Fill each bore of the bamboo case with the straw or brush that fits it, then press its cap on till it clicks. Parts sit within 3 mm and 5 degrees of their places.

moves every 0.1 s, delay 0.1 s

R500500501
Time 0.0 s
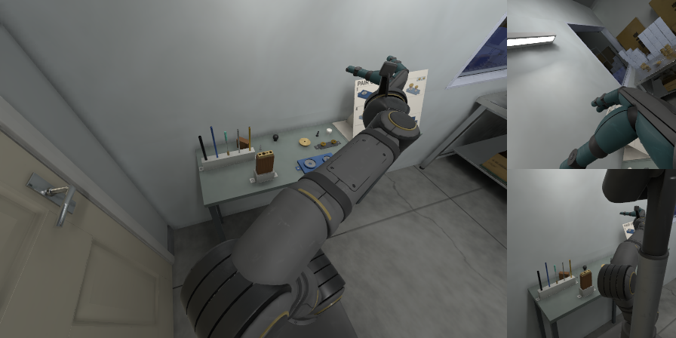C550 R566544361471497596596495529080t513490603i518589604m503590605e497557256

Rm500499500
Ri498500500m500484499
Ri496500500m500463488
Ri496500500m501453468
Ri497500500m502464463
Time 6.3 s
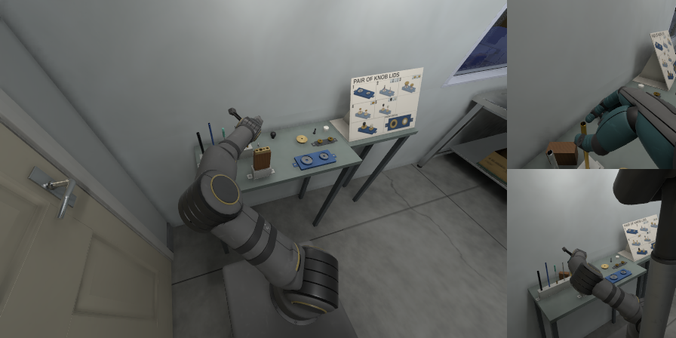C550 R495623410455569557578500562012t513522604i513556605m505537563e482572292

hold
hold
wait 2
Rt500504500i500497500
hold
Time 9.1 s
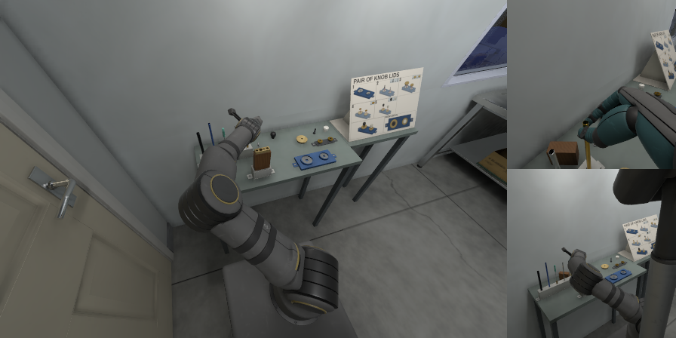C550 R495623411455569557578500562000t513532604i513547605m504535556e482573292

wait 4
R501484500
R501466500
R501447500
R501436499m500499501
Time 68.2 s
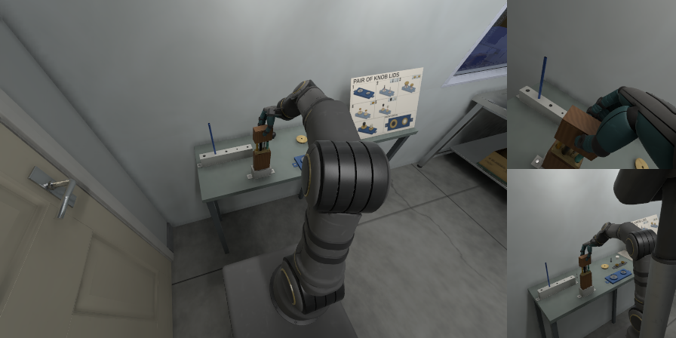C550 R509606383467594492471498596020t512521604i519553605m503553606e528548286

hold
hold
R500502501499502499500
R500504500499504499500
R500510500499504499500
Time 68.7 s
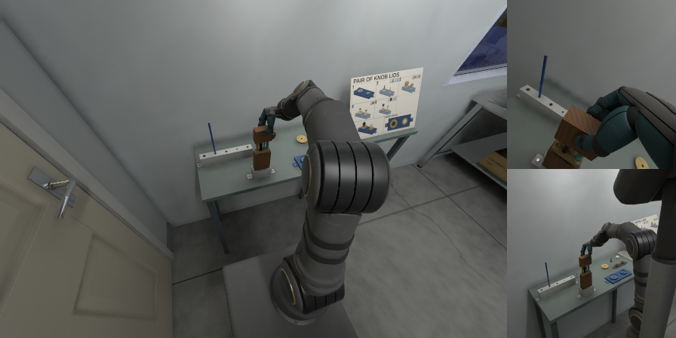C550 R509607383467594491472499596020t511521604i519553605m503553606e528548286

R500515500
R501519500501501500500
R502520499502500501500
R502518498503500503500
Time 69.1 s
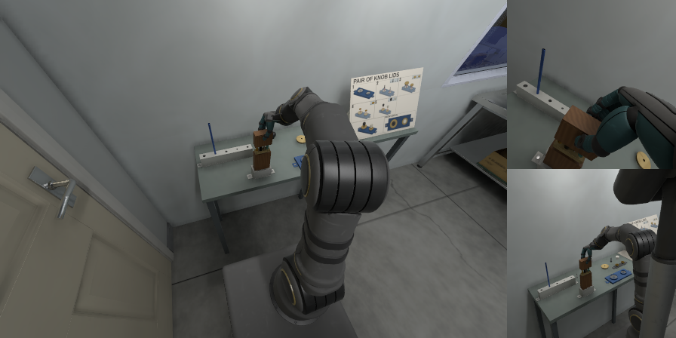C550 R509612382467594492475499597020t511521604i519553605m503553606e528548286

R503514498504500503500
R502509499
hold
hold
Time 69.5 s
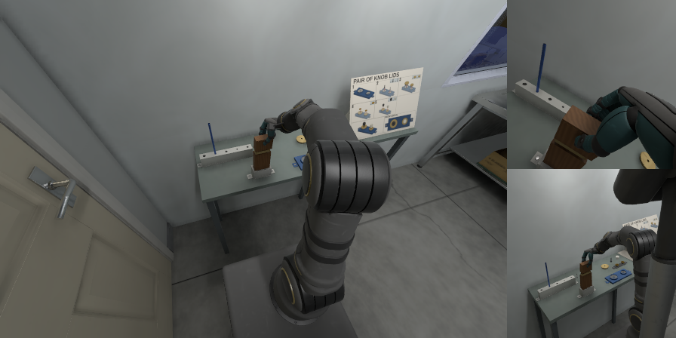C550 R510616382465594496474495597020t511521604i519553605m503553606e528548286

R501500500500500501500
hold
hold
hold
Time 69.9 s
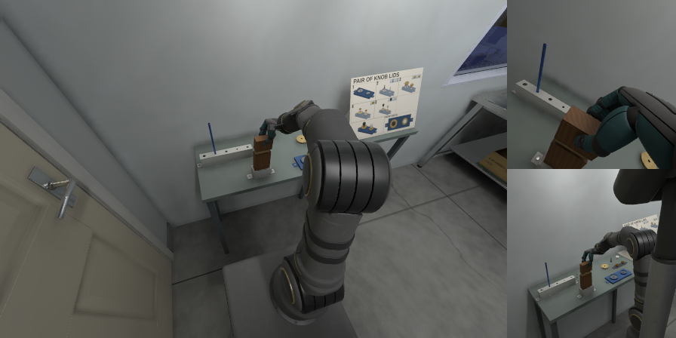C550 R510617382464593496474495597020t511521604i519553605m503553606e528548286

R500501500
R501503500501501501500
R501505500502501501500
R499504502
R497502503
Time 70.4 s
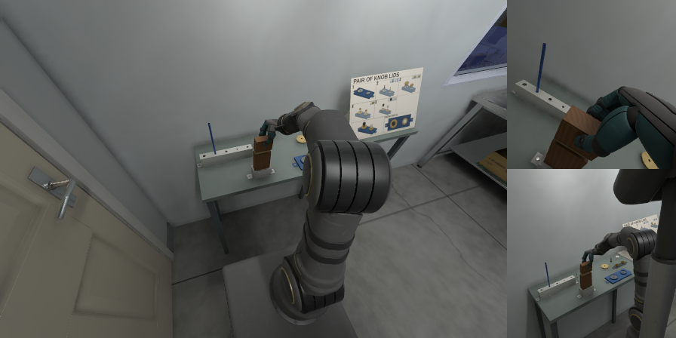C550 R510617382463593497475493597020t511521604i519553605m503553606e529548286

R496500504499500500500
R496500503498500499500
R497502503497500497500
R499503502496500497500
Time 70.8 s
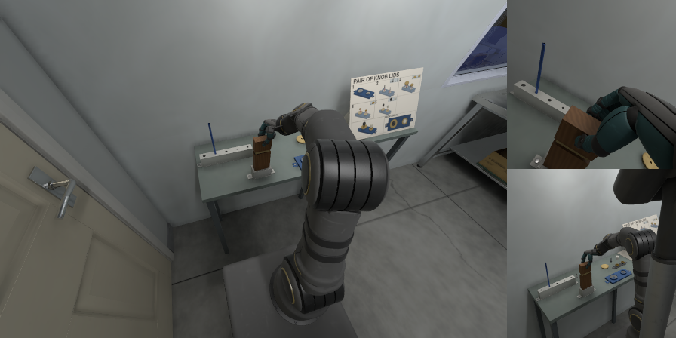C550 R509618383464593497475494597020t511521604i519553605m503553606e528548287

R500504501496500497500
R501504500497500498500
R501503500498500498500
hold
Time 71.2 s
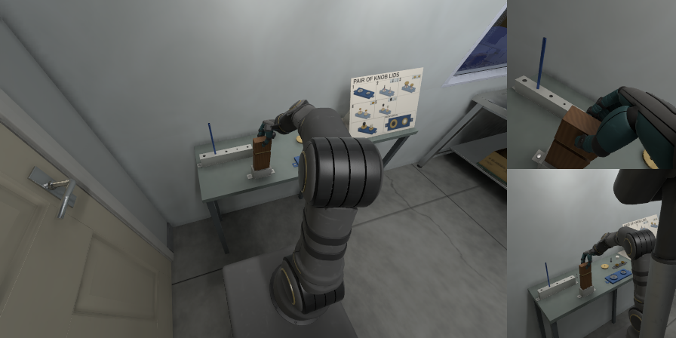C550 R509619383467594493475499597020t511521604i519553605m503553606e527549289

hold
R501500500
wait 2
R500502501
R500504501
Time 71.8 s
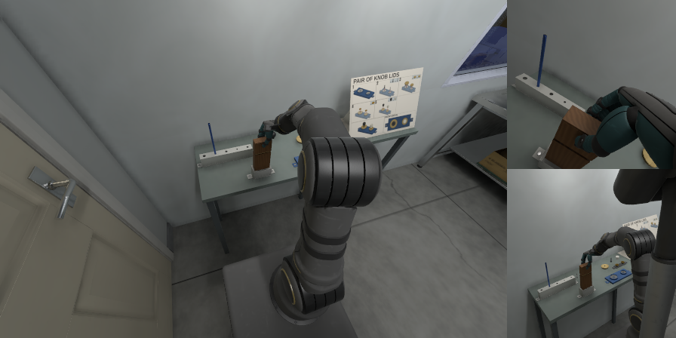C550 R509620383468594492475500597020t511521604i519553605m503553606e527549289

R500506501
R501506500
R501506500
R500507500
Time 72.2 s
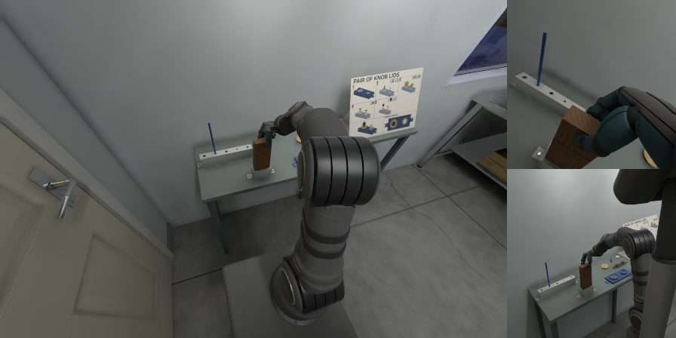C550 R509621383468594492475500597020t511521604i519553605m503553606e527549289

R500508500
R500509500
hold
hold
